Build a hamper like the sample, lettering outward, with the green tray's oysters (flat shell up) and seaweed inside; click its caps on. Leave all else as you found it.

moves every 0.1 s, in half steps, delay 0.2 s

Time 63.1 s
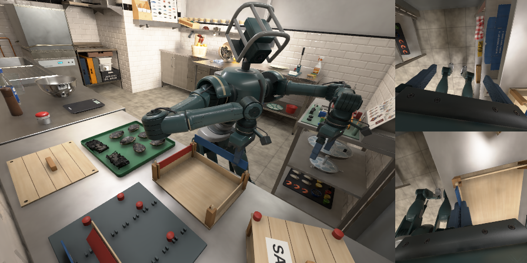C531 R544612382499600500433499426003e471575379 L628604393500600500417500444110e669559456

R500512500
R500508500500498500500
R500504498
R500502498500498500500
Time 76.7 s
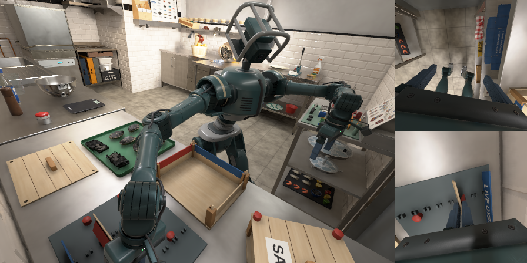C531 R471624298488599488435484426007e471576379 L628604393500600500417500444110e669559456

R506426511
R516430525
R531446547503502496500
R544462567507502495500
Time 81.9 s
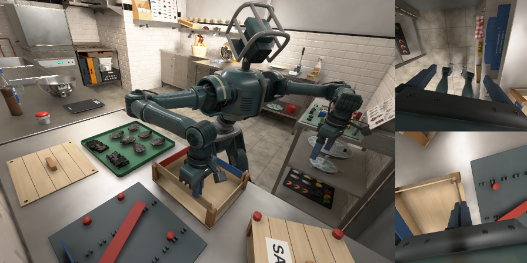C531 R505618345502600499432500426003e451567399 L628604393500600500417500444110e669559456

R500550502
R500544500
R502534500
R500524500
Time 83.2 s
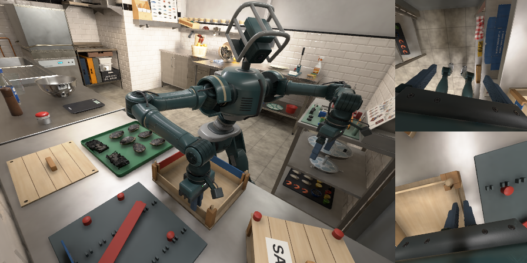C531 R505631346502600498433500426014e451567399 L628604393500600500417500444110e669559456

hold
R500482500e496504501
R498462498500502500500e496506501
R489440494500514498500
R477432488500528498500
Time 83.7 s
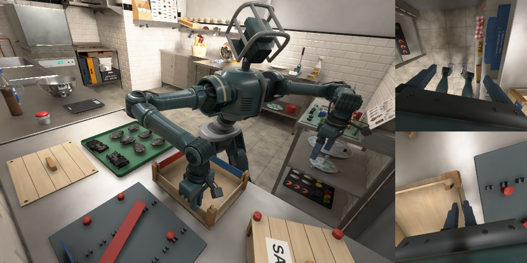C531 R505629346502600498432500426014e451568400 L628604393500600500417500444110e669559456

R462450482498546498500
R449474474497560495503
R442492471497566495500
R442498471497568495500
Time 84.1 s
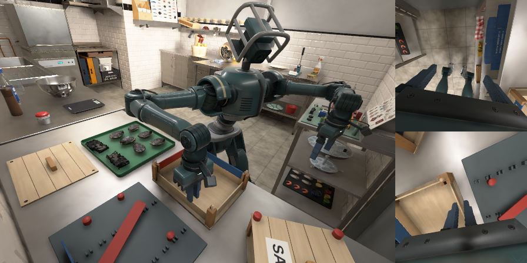C531 R499618343503600496416501445014e449566403 L628604393500600500417500444110e669559456

R444500471497570493500
R442500471497570493500
R442500471497568495500
R440500471497568495500
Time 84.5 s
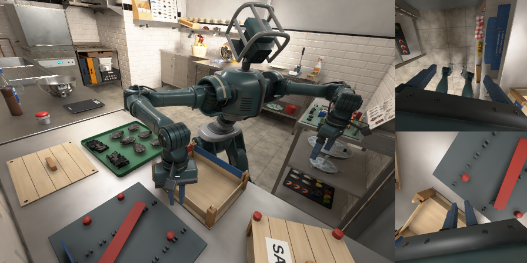C531 R487617337505600492400504493017e447564407 L628604393500600500417500444110e669559456

R442500471497568495500e497504504
R442500471497570495500
R442500471497570495500
R440500471497568495503
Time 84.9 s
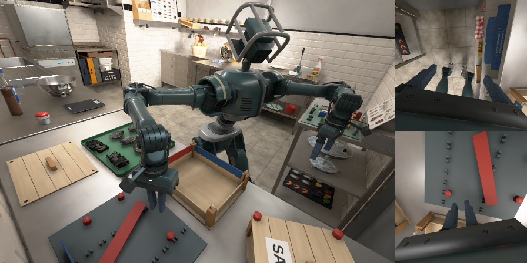C531 R474617331503599488410508542017e447565408 L628604393500600500417500444110e669559456

R442500471497568495500
R442500471497568493500
R441500473497568493500
R439498473497568495500
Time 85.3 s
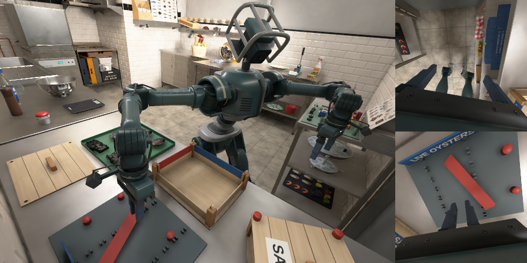C531 R462617325499599485442512580020e447564407 L628604393500600500417500444110e669559456

R439498473497570495500
R439500473497570495500
R439500473497568495500
R439500473497568495500
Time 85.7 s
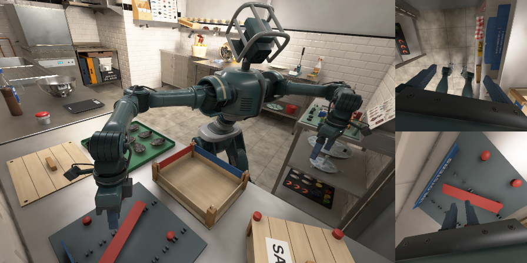C531 R449617320495599484489516598020e449566403 L628604393500600500417500444110e669559456

R439500473497568495500
R441500473497568495503
R447502474497562495500
R455510479496552497500
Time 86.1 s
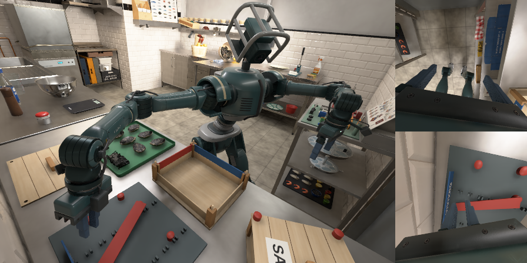C531 R436617315491599485538517591021e454569395 L628604393500600500417500444110e669559456

R472522488498532500500
R489528494
R496520497500502500500
hold
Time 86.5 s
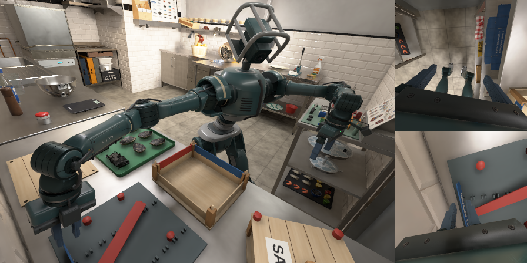C531 R428620311489599487565517574023e459572389 L628604393500600500417500444110e669559456

hold
hold
hold
R500514498500500500497
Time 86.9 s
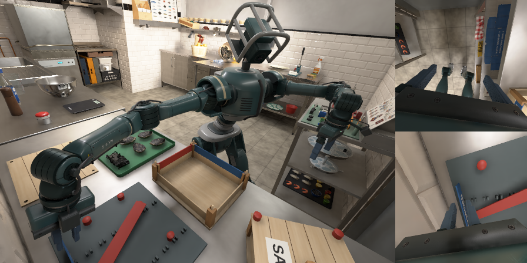C531 R428622311489599487565517574023e459572389 L628604393500600500417500444110e669559456

R501530496
R501540496500498500500
R499540496
R497536495
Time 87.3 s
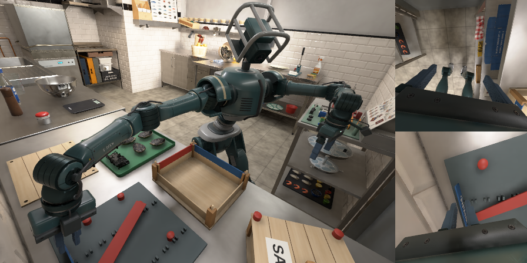C531 R428627310489599487565517574020e460574388 L628604393500600500417500444110e669559456

R497528495
R498516498
hold
hold
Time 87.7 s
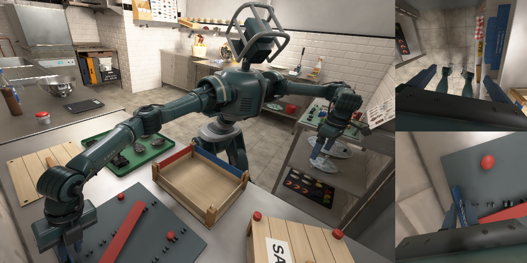C531 R428633310489599487565517574020e462576387 L628604393500600500417500444110e669559456

R500500500500500500480
hold
hold
hold
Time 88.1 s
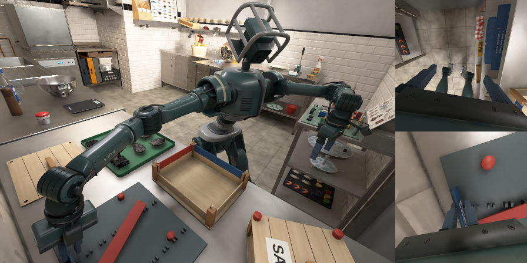C531 R427633310489598487565517574009e462576387 L628604393500600500417500444110e669559456

hold
hold
hold
hold
R502482500
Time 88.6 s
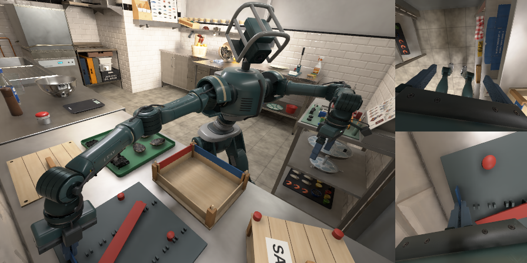C531 R427633310489599487565517574003e462576387 L628604393500600500417500444110e669559456

R502460500
R500436500
R500426502500498502500
R501422504500492502500
R505424509500486500500
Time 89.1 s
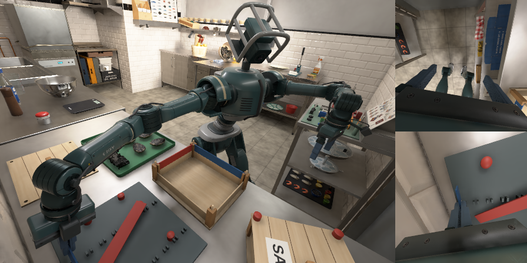C531 R428624310489599487564517575003e461573387 L628604393500600500417500444110e669559456

R512432516502470500500
R521444523504456501500
R532466529504442501500
R540484530504434499500
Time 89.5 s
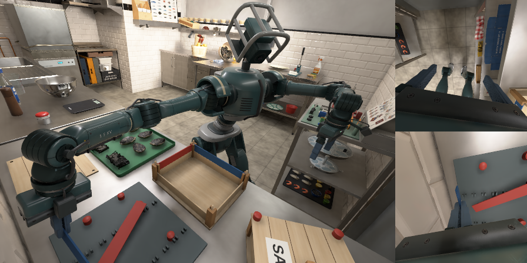C531 R430608312491599486551517584003e458570390 L628604393500600500417500444110e669559456

R546496527506430499500
R551500522504430499500
R554500514504430501500
R553500510504430503500
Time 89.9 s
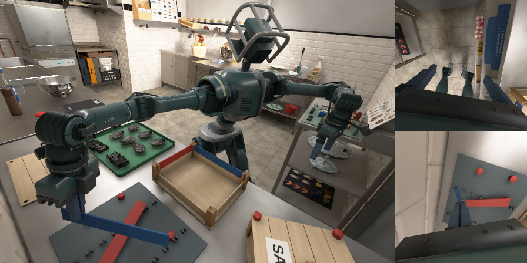C531 R438605318498599486506514599003e452568398 L628604393500600500417500444110e669559456

R556500505504430503500
R558500503504430503500
R563498500504430503500
R565498500501430504500
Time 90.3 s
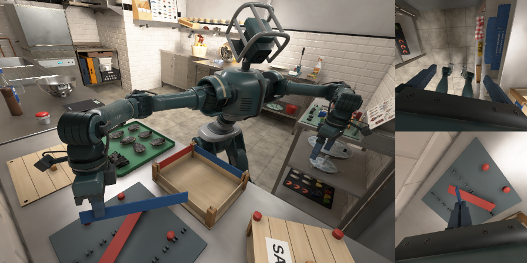C531 R450605319503599489457511589003e452568398 L628604393500600500417500444110e669559456

R568498502501430504500
R570498507501430504500
R575500512501430504500
R576500518501430504500
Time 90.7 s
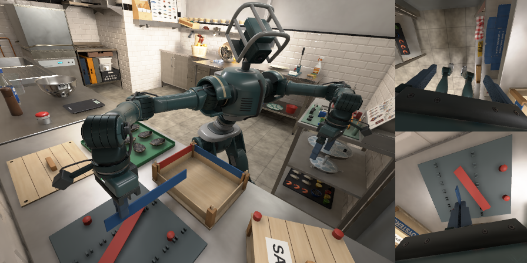C531 R464604319505600493418508556003e454569395 L628604393500600500417500444110e669559456

R579500524501430504500
R580500531501430504500
R579502538501430504500
R578502544501430504500
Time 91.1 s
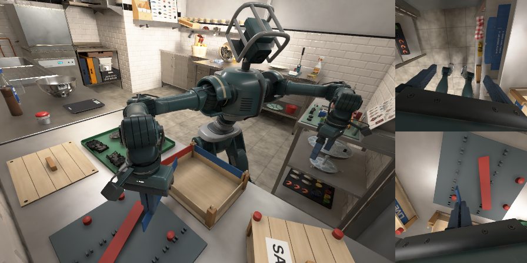C531 R480604323504600496400505508003e455569394 L628604393500600500417500444110e669559456

R577502552501430504500
R574502558503430505500
R568504561503434505500
R558506557501442504500
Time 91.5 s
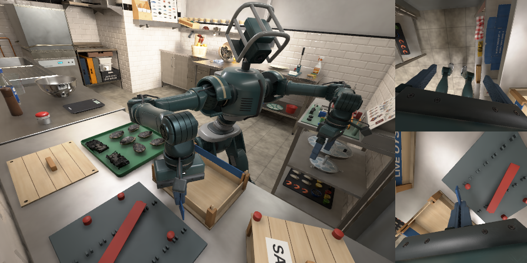C531 R497605333502600498410501457003e456570393 L628604393500600500417500444110e669559456

R538516542502460502500
R519524523502478500500
R507520509
hold
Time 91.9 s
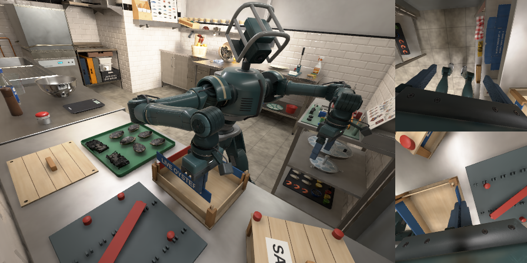C531 R508607343500600500431500428003e455570394 L628604393500600500417500444110e669559456

hold
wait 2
R500502498
R501504496500500502500
R500512498
